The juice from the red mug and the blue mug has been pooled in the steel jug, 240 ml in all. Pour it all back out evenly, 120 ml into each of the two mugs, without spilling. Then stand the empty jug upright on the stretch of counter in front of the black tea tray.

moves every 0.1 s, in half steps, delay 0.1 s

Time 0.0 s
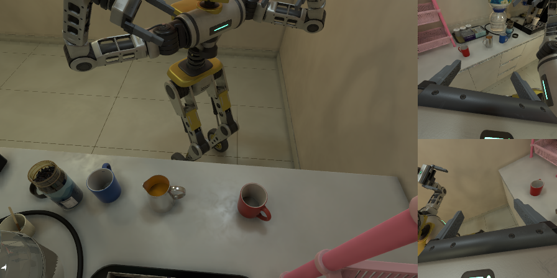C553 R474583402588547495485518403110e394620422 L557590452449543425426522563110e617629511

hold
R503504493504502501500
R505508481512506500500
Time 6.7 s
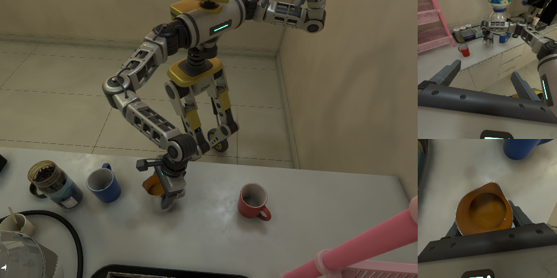C553 R465675324464591481453500588079e434626386 L557590452449543425426522563110e617629511

R482418499495512479500
R469414497494514473500
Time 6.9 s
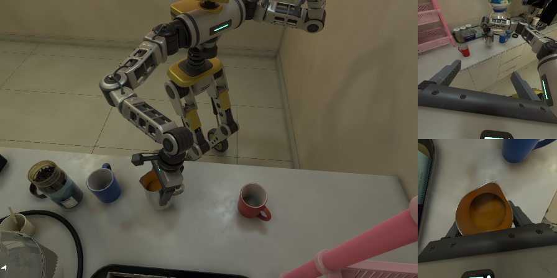C553 R464668324468593480455503589079e432624387 L557590452449543425426522563110e617629511

R457422499493514471500
R449434498493514471500
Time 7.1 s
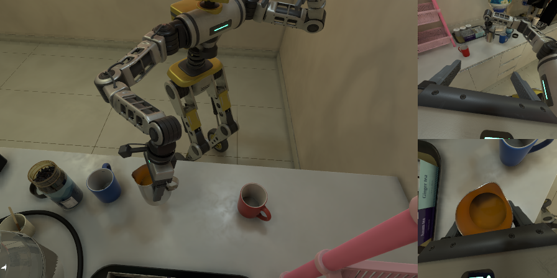C553 R461659324476595480460510591079e428622388 L557590452449543425426522563110e617629511

R443450497493516469500
R441462495493516469500
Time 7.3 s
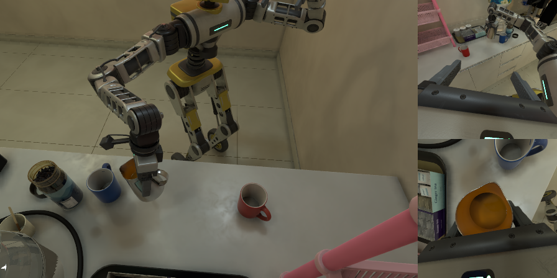C553 R456652324486597478467516593079e423621391 L557590452449543425426522563110e617629511

R443474497493514471500
R449482496493514471500
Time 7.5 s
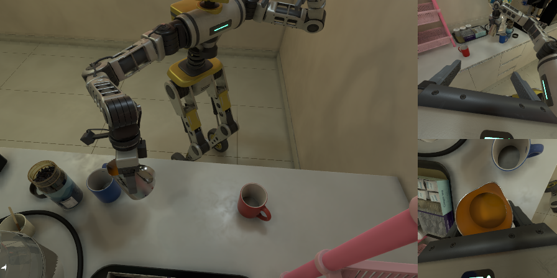C553 R449648323496597476475522594079e418621394 L557590452449543425426522563110e617629511

R455490497493514471500
R465494498492514473500
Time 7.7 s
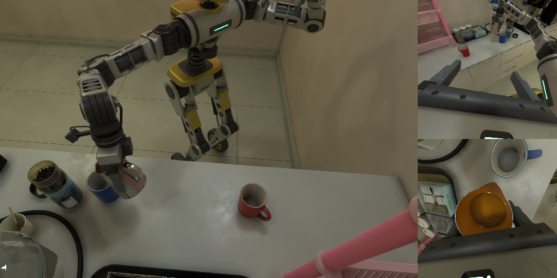C553 R444646323506596474482527595079e414621398 L557590452449543425426522563110e617629511

R478498500494512477500
R488498500495510481500
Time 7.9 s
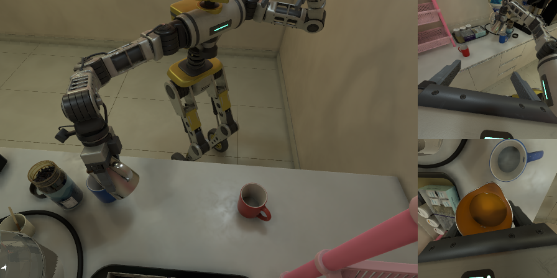C553 R439646322514595471490531595079e410622401 L557590452449543425426522563110e617629511

R496500499498506486500
R500498500499504492500
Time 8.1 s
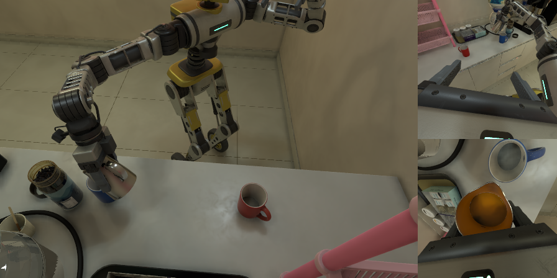C553 R438646322520593469496533594079e407622404 L557590452449543425426522563110e617629511

R500498500499502496500
hold
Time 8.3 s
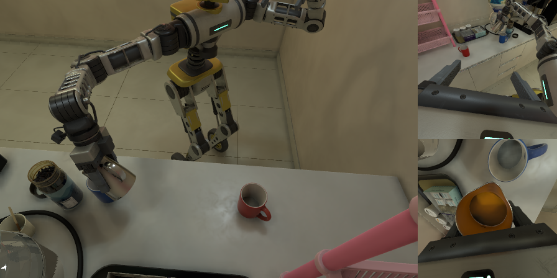C553 R438646322523592468499533594079e407622404 L557590452449543425426522563110e617629511

hold
hold
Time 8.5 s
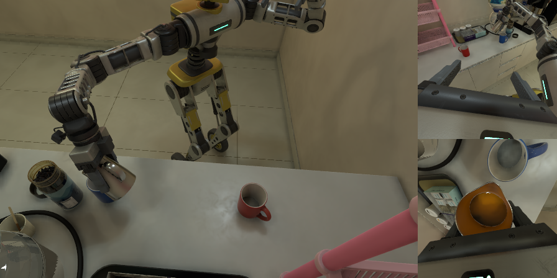C553 R438646322523592468499533594079e406622404 L557590452449543425426522563110e617629511

hold
hold
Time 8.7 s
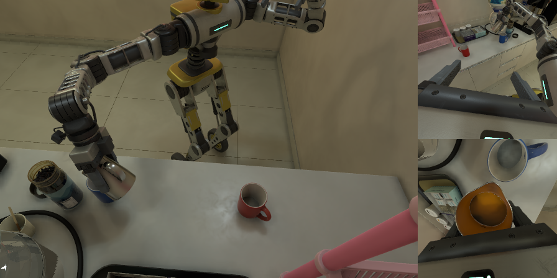C553 R438646322523592468499533594079e406622404 L557590452449543425426522563110e617629511

hold
hold
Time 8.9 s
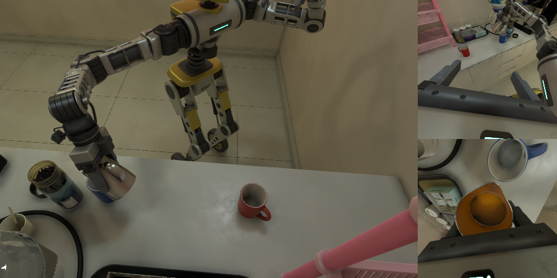C553 R438646322523592468499533594079e407622404 L557590452449543425426522563110e617629511

hold
hold
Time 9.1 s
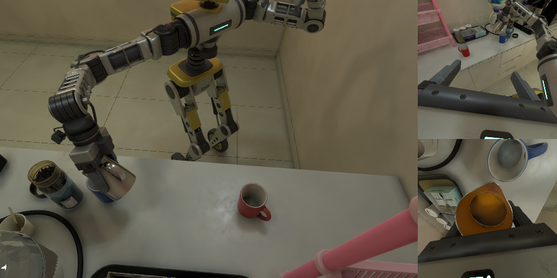C553 R438646322523592468499533594079e407622404 L557590452449543425426522563110e617629511

hold
hold
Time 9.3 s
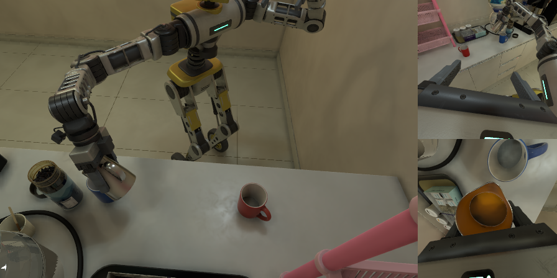C553 R438646322523592468499533594079e407622404 L557590452449543425426522563110e617629511

hold
hold
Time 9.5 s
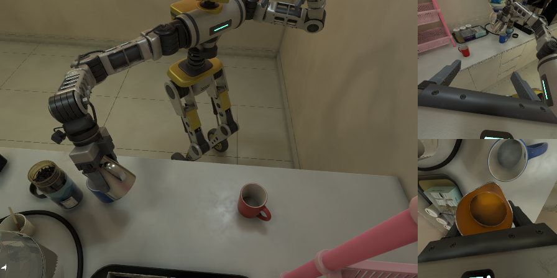C553 R438646322523592468499533594079e407622404 L557590452449543425426522563110e617629511

hold
hold
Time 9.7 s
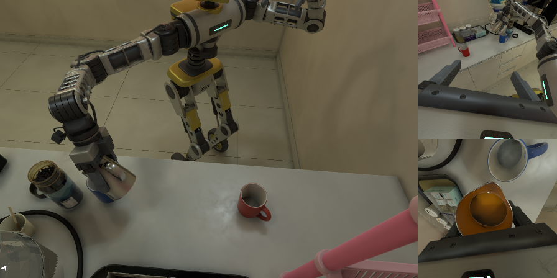C553 R438646322523592468499533594079e407622404 L557590452449543425426522563110e617629511

hold
hold
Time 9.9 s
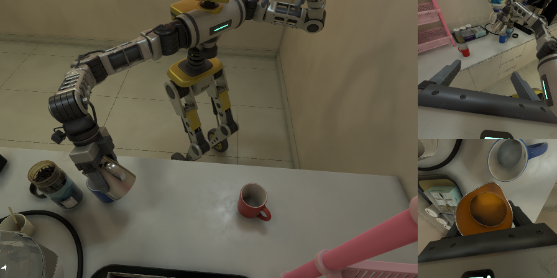C553 R438646322523592468499533594079e407622404 L557590452449543425426522563110e617629511

hold
hold
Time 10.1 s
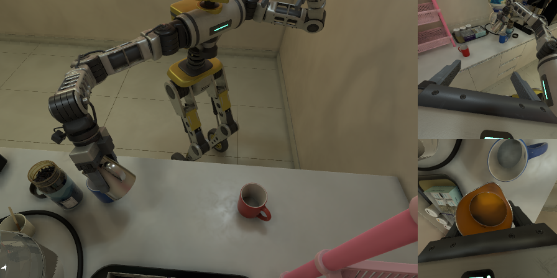C553 R438646322523592468499533594079e407622404 L557590452449543425426522563110e617629511

hold
hold
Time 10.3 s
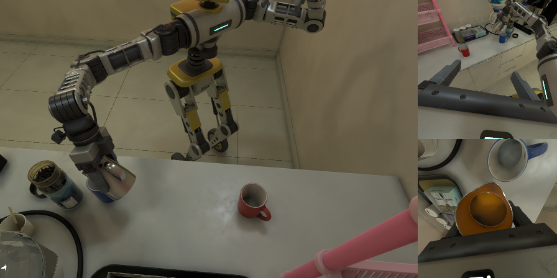C553 R438646322523592468499533594079e407622404 L557590452449543425426522563110e617629511

R506506501497500494500
R514516500496500490500
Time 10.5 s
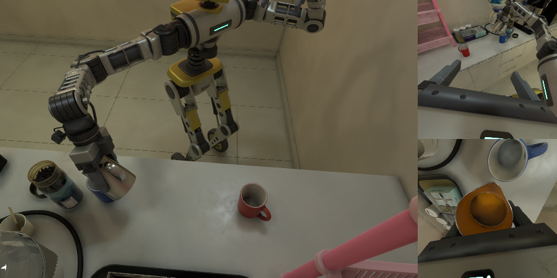C553 R438646322523592468499533594079e407622404 L557590452449543425426522563110e617629511

R516528497494500491500
R518534497494500489500
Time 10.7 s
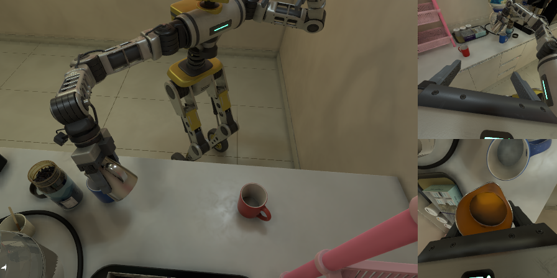C553 R439648322526590467500535594079e405622406 L557590452449543425426522563110e617629511

R516536497494500487500
R510534498494500487500
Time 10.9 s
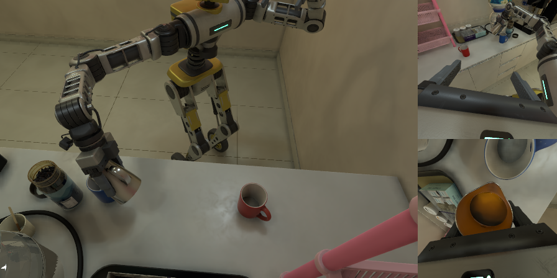C553 R441652321530589465501537593079e404622407 L557590452449543425426522563110e617629511

R506524501496500486500
R504512501496500486500
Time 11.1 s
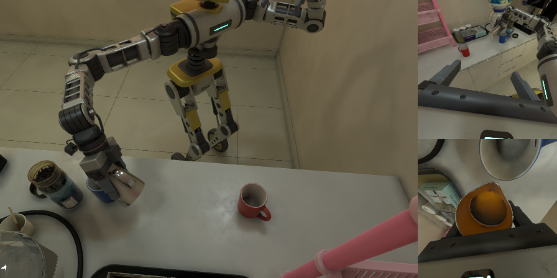C553 R443657321534586463503539592079e402622409 L557590452449543425426522563110e617629511

R502504500494500487500
R500500500494502487500
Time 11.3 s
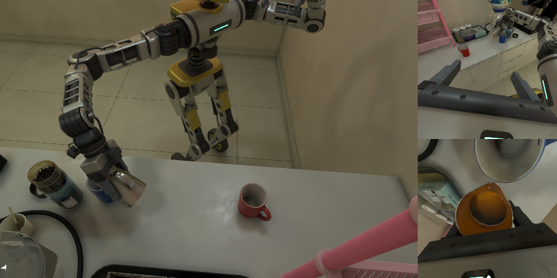C553 R443658321538584462505540592079e401622410 L557590452449543425426522563110e617629511

R498496502494500487500e490508514 Le500502500
R500494502494500487500
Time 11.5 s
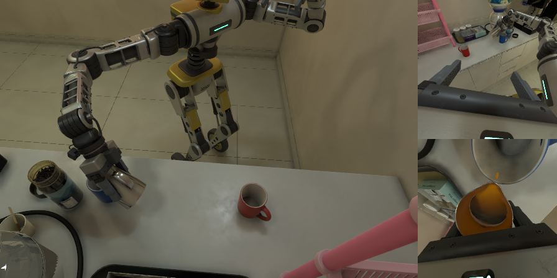C553 R443659321542581459508541591079e400622412 L557590452449543425426522563110e617629511

R500492500494500487500
R500494500494500489500
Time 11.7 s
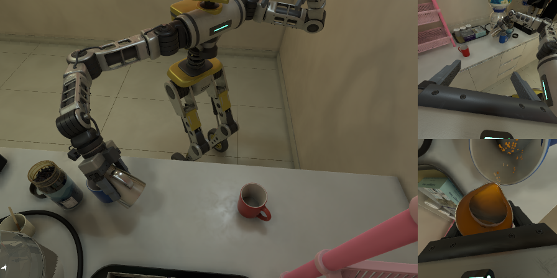C553 R443659321546578458510543590079e399623413 L557590452449543425426522563110e617629511

R498494500494500489500
R498494502496500488500
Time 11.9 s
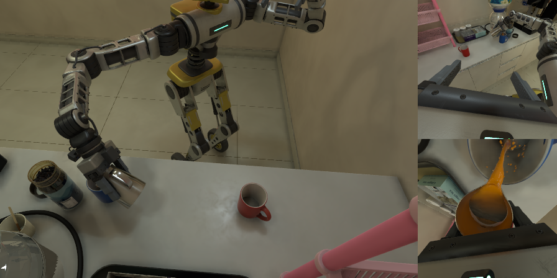C553 R443658321549575456512544589079e398624415 L557590452449543425426522563110e617629511

R500494502496500488500
R500492500494500489500
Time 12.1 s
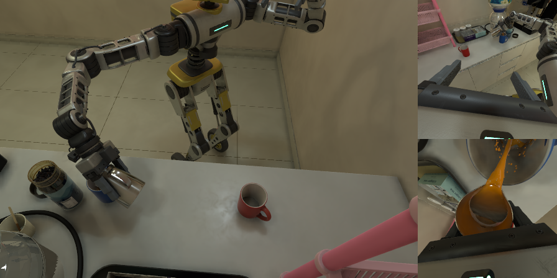C553 R443658321553572455513545588079e398624416 L557590452449543425426522563110e617629511

R498492502494500489500
R498490502494500489500
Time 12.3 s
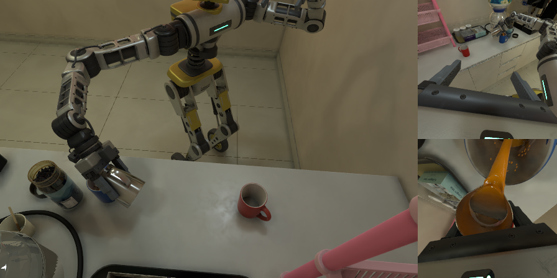C553 R443657321556569454515546587079e397624417 L557590452449543425426522563110e617629511

R498490502496500488500
R498492502496500490500
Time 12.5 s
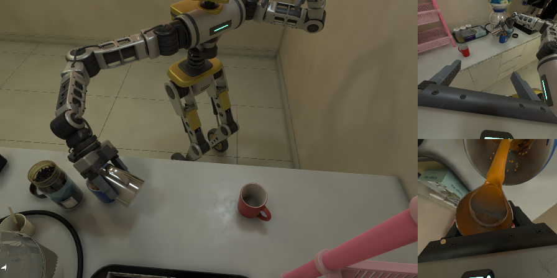C553 R443657321558566452517547586079e397624418 L557590452449543425426522563110e617629511

R498494500497500492500
hold
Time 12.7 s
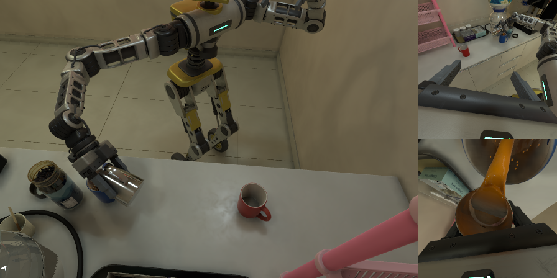C553 R443656321561563452519548586079e396625419 L557590452449543425426522563110e617629511

hold
hold
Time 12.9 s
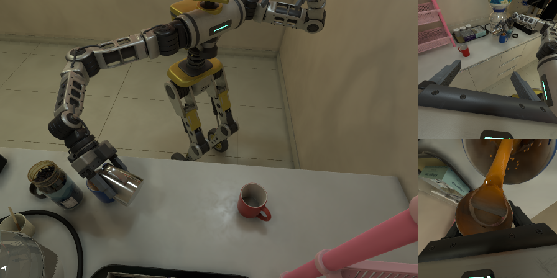C553 R443656321562562451520548586079e396625419 L557590452449543425426522563110e617629511

hold
hold
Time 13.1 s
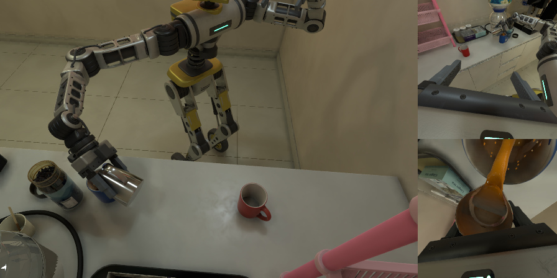C553 R443656321562562451520548586079e396625419 L557590452449543425426522563110e617629511

hold
hold
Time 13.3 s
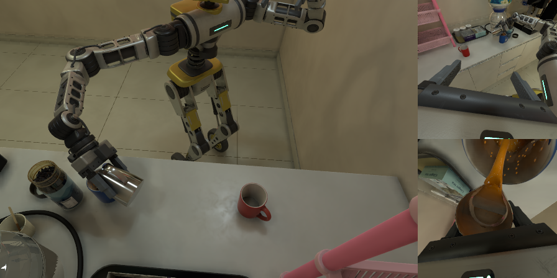C553 R443656321562562451520548586079e396625419 L557590452449543425426522563110e617629511

hold
hold
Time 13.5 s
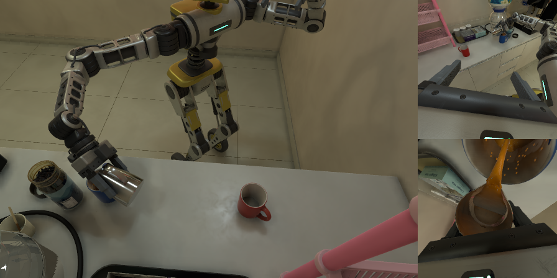C553 R443656321562562451520548586079e396625419 L557590452449543425426522563110e617629511

R500502502503500508500
R502508500507500517500
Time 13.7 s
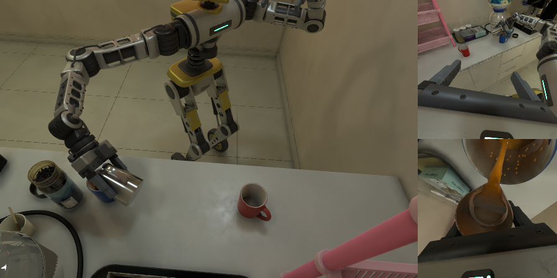C553 R443656321562562451520548586079e396625419 L557590452449543425426522563110e617629511

R504510499510500525500
R502510500511500529500
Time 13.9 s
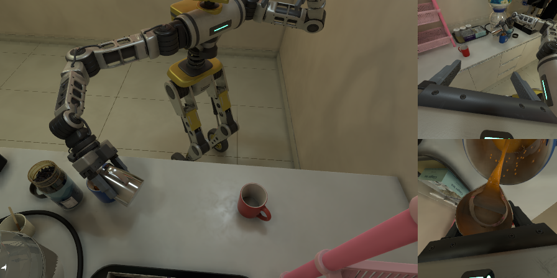C553 R443657321558567453517547587079e397624417 L557590452450543425426522563110e617629511

R500506502513500530500
R500500502513500528500
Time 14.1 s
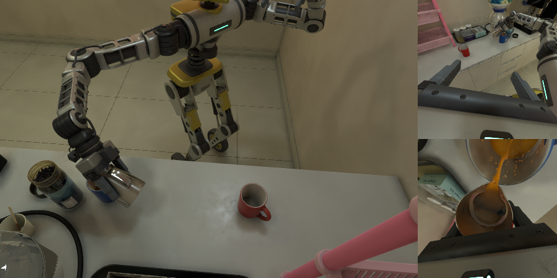C553 R443658321550575456512544589079e398623415 L557590452449543425426522563110e617629511

R500498500507500517500
hold
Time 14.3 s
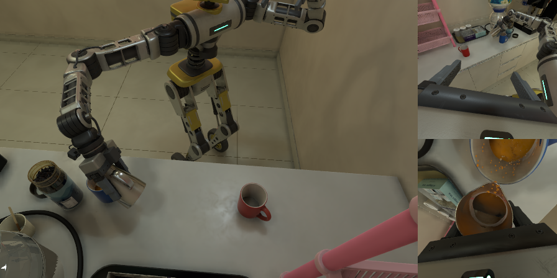C553 R443659321541582460507541591079e400623412 L557590452450543425426522563110e617629511

hold
hold
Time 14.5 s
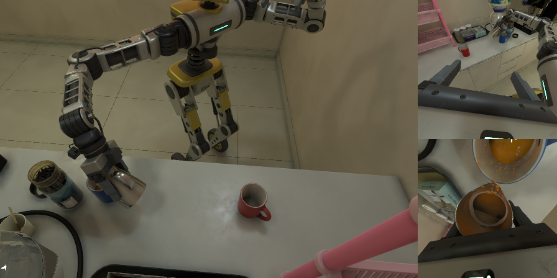C553 R443659321539583461506540591079e401623411 L557590452449543425426522563110e617629511

R500496500
R500496500500500500500
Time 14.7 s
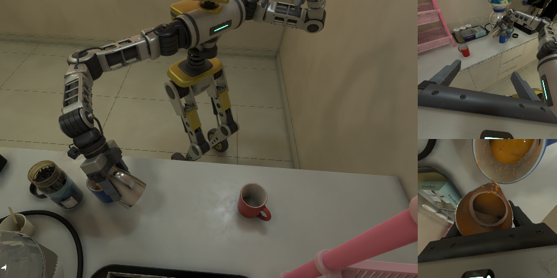C553 R443659321539583461506540591079e401623411 L557590452449543425426522563110e617629511

hold
hold
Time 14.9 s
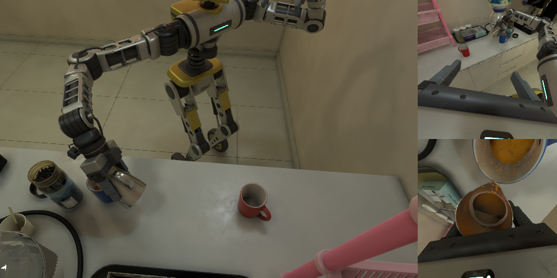C553 R443659321539583461506540591079e401623411 L557590452449543425426522563110e617629511

hold
hold
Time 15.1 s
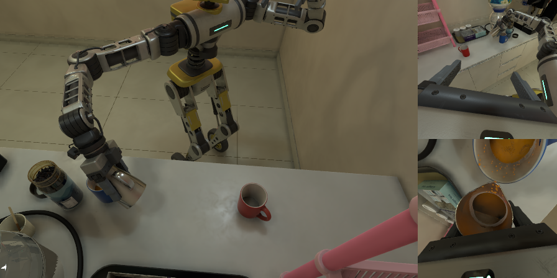C553 R443659321539583461506540591079e401623411 L557590452449543425426522563110e617629511

hold
hold
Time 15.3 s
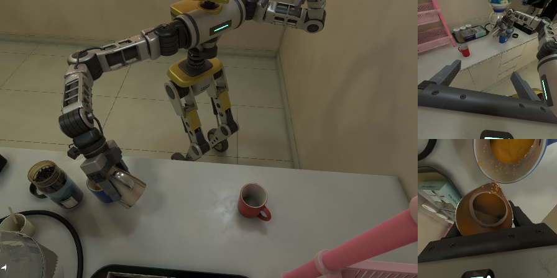C553 R443659321539583461506540591079e401623411 L557590452449543425426522563110e617629511

hold
hold
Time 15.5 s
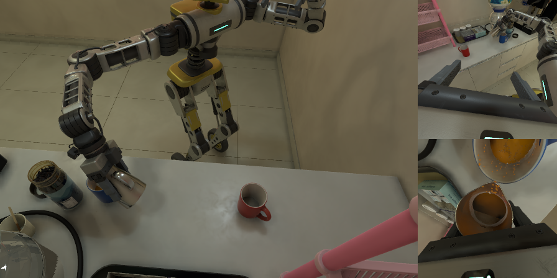C553 R443659321539583461506540591079e401623411 L557590452449543425426522563110e617629511

hold
hold
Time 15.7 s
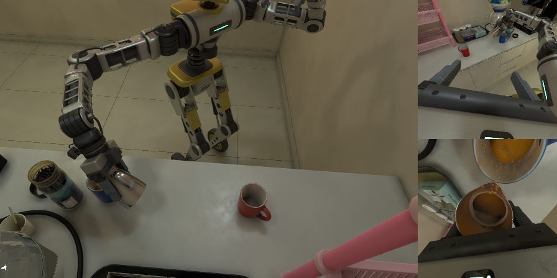C553 R443659321539583461506540591079e401623411 L557590452449543425426522563110e617629511

hold
hold
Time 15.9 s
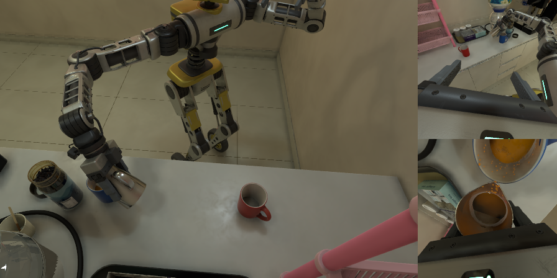C553 R443659321539583461506540591079e401623411 L557590452449543425426522563110e617629511

hold
hold
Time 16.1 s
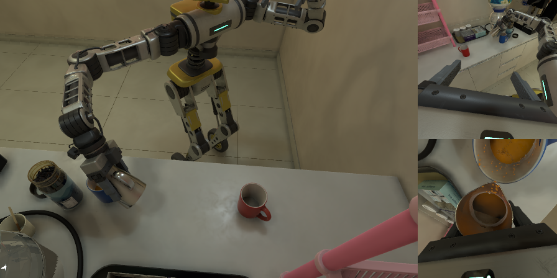C553 R443659321539583461506540591079e401623411 L557590452449543425426522563110e617629511

hold
hold
